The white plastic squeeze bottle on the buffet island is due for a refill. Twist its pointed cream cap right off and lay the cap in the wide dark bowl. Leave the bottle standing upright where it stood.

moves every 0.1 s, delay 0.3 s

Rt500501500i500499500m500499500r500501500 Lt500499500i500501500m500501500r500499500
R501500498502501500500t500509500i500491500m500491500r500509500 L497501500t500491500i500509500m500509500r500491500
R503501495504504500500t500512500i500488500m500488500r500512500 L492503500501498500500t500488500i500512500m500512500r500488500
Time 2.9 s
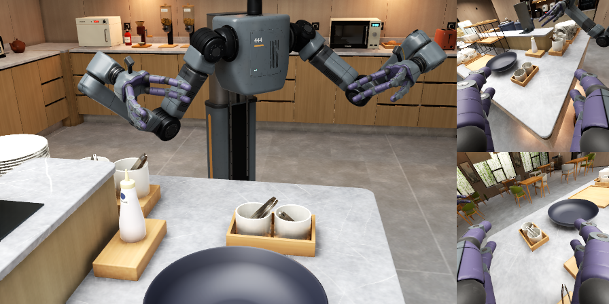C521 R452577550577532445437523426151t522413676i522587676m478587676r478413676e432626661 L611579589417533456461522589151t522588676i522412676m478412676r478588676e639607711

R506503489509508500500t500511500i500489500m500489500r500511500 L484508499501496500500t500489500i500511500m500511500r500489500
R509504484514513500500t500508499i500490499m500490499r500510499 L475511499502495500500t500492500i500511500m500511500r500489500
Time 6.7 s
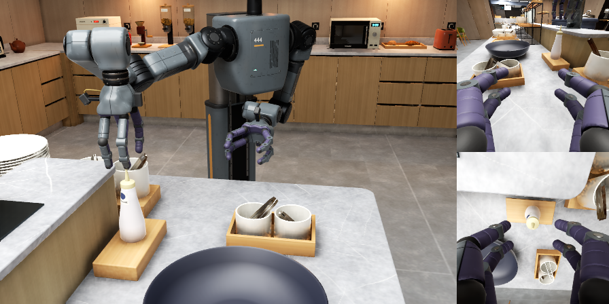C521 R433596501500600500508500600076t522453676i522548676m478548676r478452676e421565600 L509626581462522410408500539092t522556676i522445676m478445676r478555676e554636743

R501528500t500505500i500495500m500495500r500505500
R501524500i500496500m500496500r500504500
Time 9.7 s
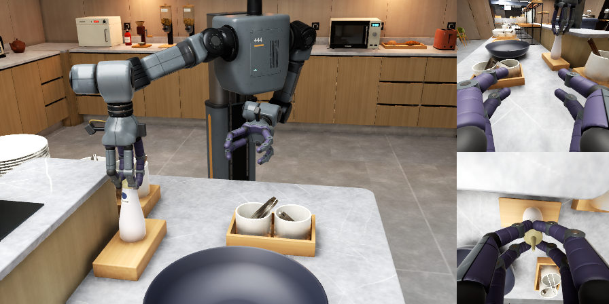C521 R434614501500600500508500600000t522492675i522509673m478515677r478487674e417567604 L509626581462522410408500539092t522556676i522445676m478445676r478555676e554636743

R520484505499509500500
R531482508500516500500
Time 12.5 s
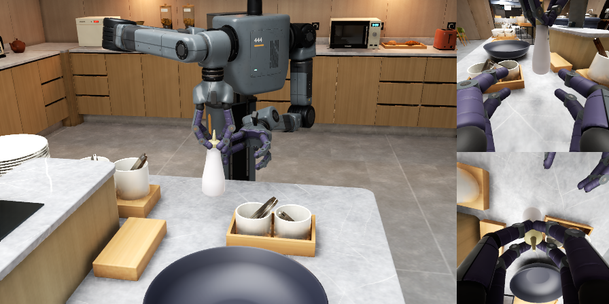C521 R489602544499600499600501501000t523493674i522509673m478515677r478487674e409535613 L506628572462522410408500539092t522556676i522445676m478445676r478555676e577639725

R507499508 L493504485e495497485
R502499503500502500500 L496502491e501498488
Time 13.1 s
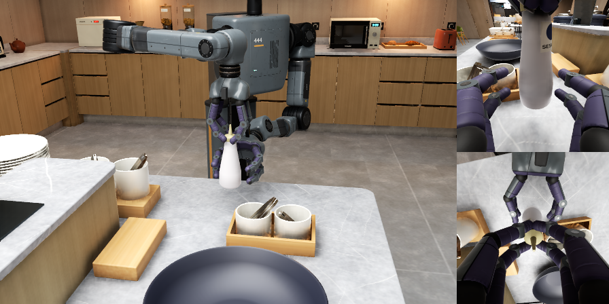C521 R498603555500600500595500469000t523493674i522509673m478515677r478487674e409536612 L499632557462523410408500539092t522556676i522445676m478445676r478555676e570636711

hold
hold
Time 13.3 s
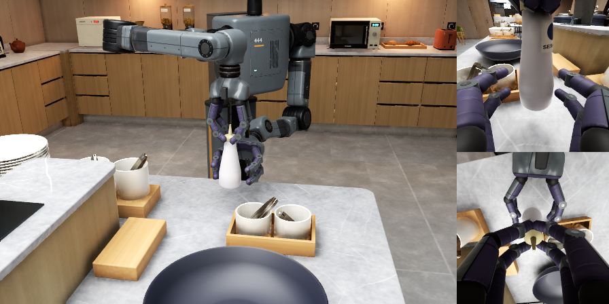C521 R498603555500600500595500469000t523493674i522509673m478515677r478487674e409536612 L499632556462523410408500539092t522556676i522445676m478445676r478555676e571636710

L502500503t500493500i500507500m500507500r500493500
L502500505t500488500i500512500m500512500r500488500
L501500504t500489500
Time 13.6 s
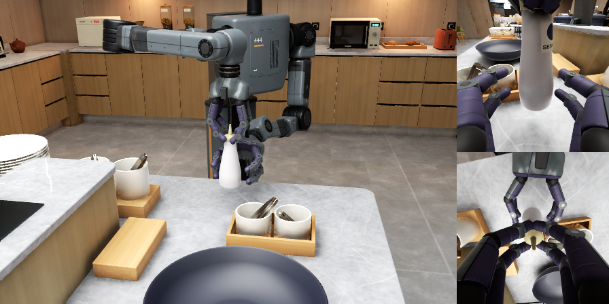C521 R498602555500600500595500469000t523493674i522509673m478515677r478487674e409536612 L499632556462523410408500539092t522556676i522445676m478445676r478555676e571636710

Lt500488500i500512500m500512500r500488500
Lt500488500i500512500m500512500r500488500
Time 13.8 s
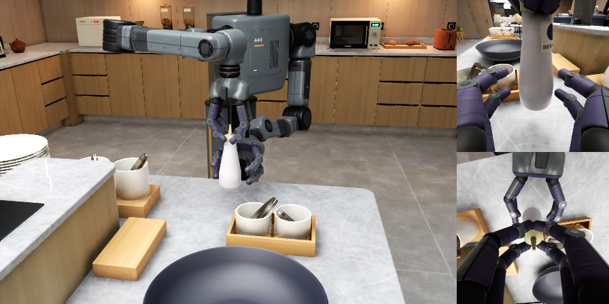C521 R498603555500600500595500469000t523493674i522509673m478515677r478487674e409536612 L499632557462523410408500539090t522555676i522446676m478446676r478554676e571636710

L501500500t500488500i500512500m500512500r500488500
Lt500499499i500504499m500504499r500496499
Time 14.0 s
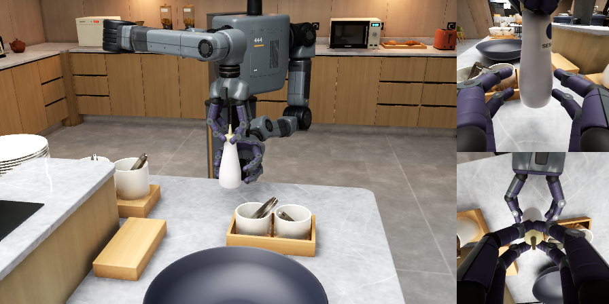C521 R498602555500600500595500469000t523493674i522509673m478515677r478487674e409536612 L500632558462523410408500539073t522546676i522454676m478454676r478546676e571637711

Lt500489496i500516495m500521494r500480494
Lt500477492i500532488m500537487r500464487
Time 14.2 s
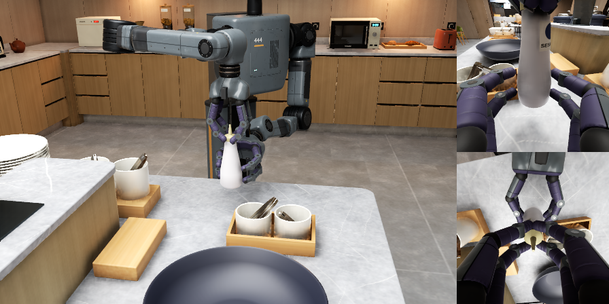C521 R498602555500600500595500469000t523493674i522509673m478515677r478487674e409536612 L500632558462523410408500539060t522539676i522460676m478460676r478541676e571637711

Lt500472490i500538485m500542483r500457483
Li500536486
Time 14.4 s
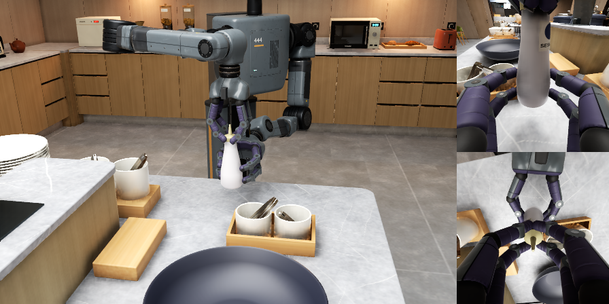C521 R498602555500600500595500469000t523493674i522509673m478515677r478487674e409536612 L500632558462523410408500539054t522537677i522464676m478461677r478539677e571637711

Lm500541484
hold
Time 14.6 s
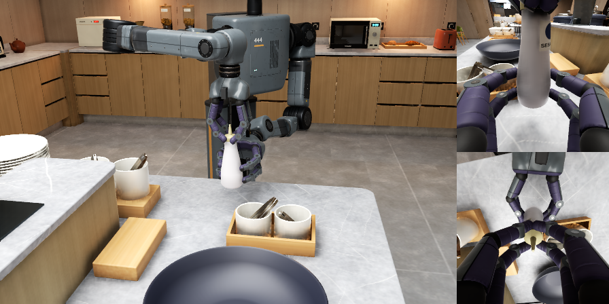C521 R498602555500600500595500469000t523493674i522509673m478515677r478487674e409536612 L500632558462523410408500539050t522536675i522466675m478463675r478539676e571637711

R500500500500497500500
R500500500500492500500
R500500500499488500500
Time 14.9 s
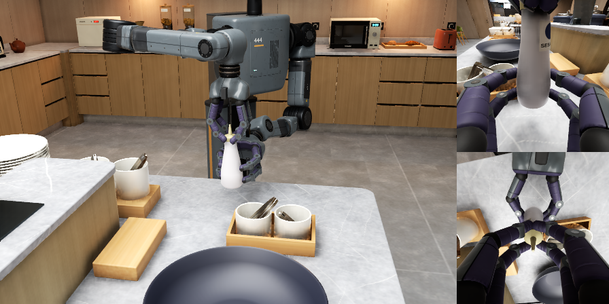C521 R498602555500600500595500469000t523493674i522509673m478515677r478487674e409536612 L500632557462523410408500539050t522536675i522466675m478463675r478538675e571637711

R500500500499485500500t499500502
R500499501500481499500t498499503i500486494m500488495
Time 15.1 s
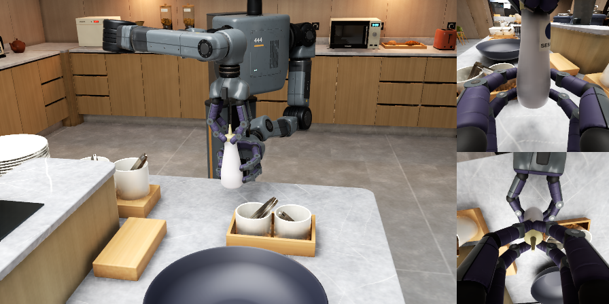C521 R499602555500600500596500473000t523493674i522509673m478515677r478487674e409536612 L500633558462523410408500539050t522536675i522466675m478463675r478538675e571637711

R499499501500477499500t497498504m500490496
R499500500499471499500t496497503i500484493m500492497
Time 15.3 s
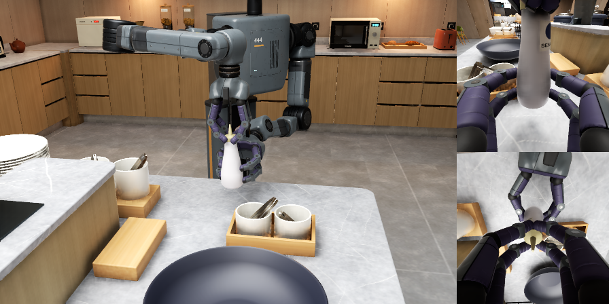C521 R499603555500600500598499482000t523493674i522510673m478514677r478487674e409536613 L500633557462523410408500539050t522536675i522467675m478463675r478538675e571637711

R500500500499466498500t494495502m501494497
R500500500499460498500t492492501i500483492m501498499
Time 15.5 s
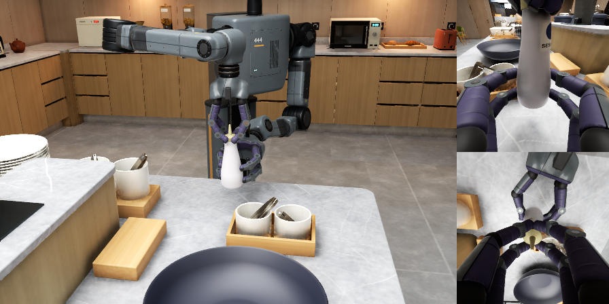C521 R499602555501600500600499493000t523493675i522510673m478512676r478487674e409535613 L500633557463523410408500538050t522536675i522467674m478463675r478538675e571637711

R500500500498455497500 Li500533488m500539486
R500500500498451497500t497495500
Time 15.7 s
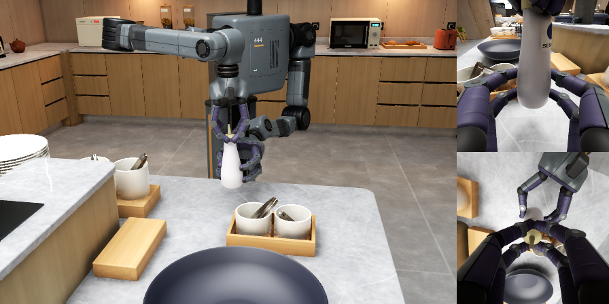C521 R498602555502600500599498513000t524495676i522510673m478509676r478487674e409535614 L500633557463523410407501538050t522536675i522467674m478463675r478539675e570637712

R500499500498450497500t496494500i500485493m500499499
R500499499499450497500t495496500i500488494m500496498r500514494
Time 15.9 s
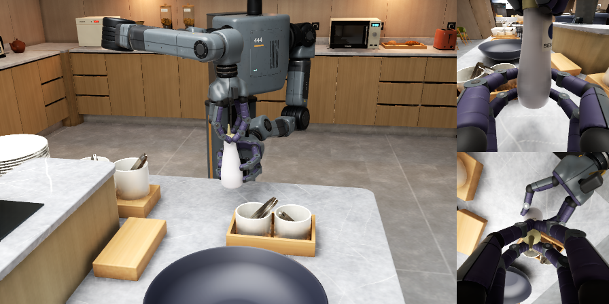C521 R498602555504600501588496547000t524496675i522510673m478506675r478487674e408535614 L500632557464523410407501537049t522537675i522468674m478464674r478539676e569637712

R500499499499451497500t493497500i499488494m500495498
R500500499499451497500t492498501i499490495r500513494
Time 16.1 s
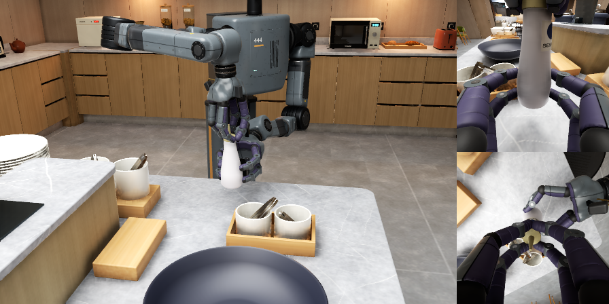C521 R498602555506600501565495576000t524492675i522508672m478509676r478488674e408534615 L500633557463523410407501538050t522537675i522468674m478464674r478539676e570637712

R500499499498451497500t490499501i499491496
R500499500498451497500
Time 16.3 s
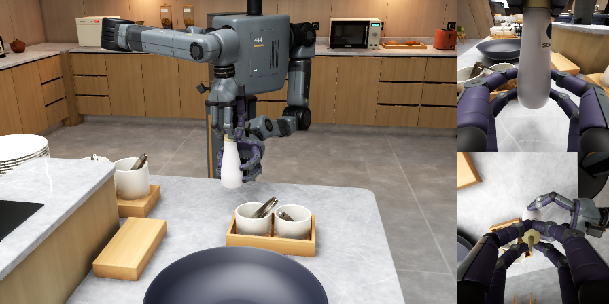C521 R498602555507600503533495594000t524492674i522507672m478509675r478488674e408535615 L500632557463523410408500539050t522536675i522467674m478464674r478539676e571637711

R501499500499450497500
R502500500500450497500
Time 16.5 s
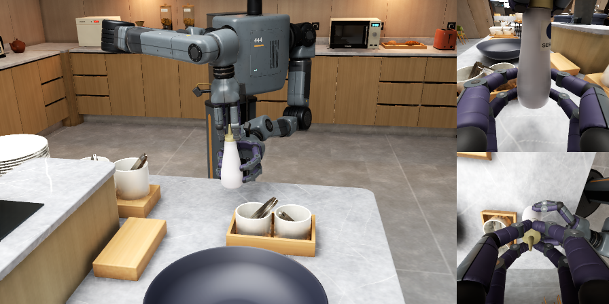C521 R498602555508600505506495600000t523491674i522507672m478509675r478488674e408536615 L500632557462524410408500539050t522536675i522467674m478464674r478539676e571636711

R501500499499450497500
R501499500499449497500
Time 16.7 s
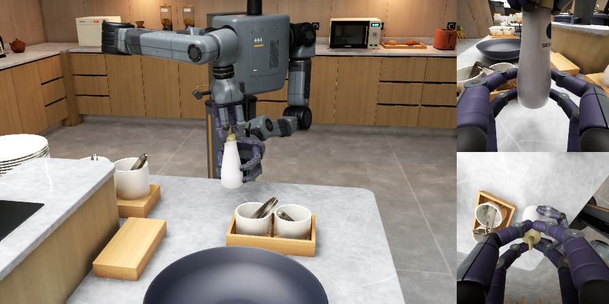C521 R498602555508600506470497595000t523492675i522508673m478509676r478488674e408538614 L500632557462524410408500539050t522536675i522467674m478464674r478539676e571636711

R501499501500449497500
R502499501500449497500
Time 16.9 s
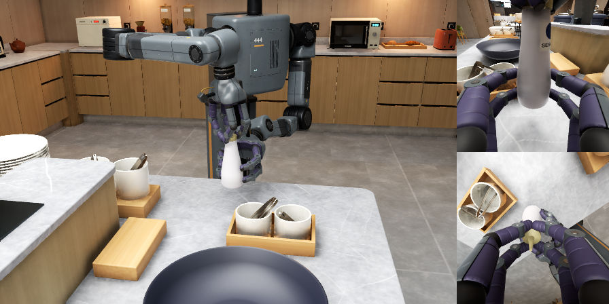C521 R498602555507599509429498571000t523492675i522508673m478509676r478488674e409542612 L500633558462524410408500539050t522536675i522467674m478464674r478539675e572637711

R502500501500449497500
R501500501500449497500
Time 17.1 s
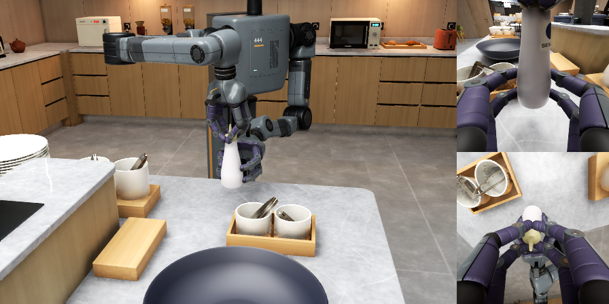C521 R498602555505599510408501539000t523492675i522508673m478509676r478488674e409545611 L500632558462523410408499539050t522536675i522467674m478464674r478539675e571637711

R501499501500450497500
R501499502500450498500
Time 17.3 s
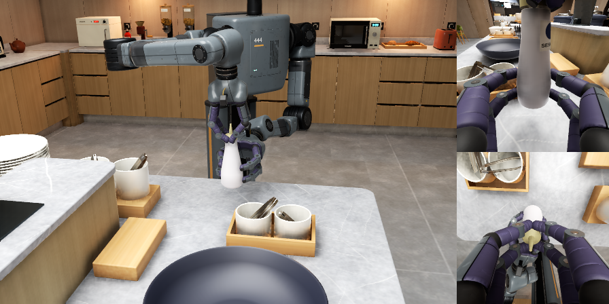C521 R498602554503599511400503502000t523492675i522508673m478509676r478488674e411550609 L500632558462523410408499539050t522536675i522467674m478464674r478539675e571637711

R501499502500449498500
R501500502500449498500
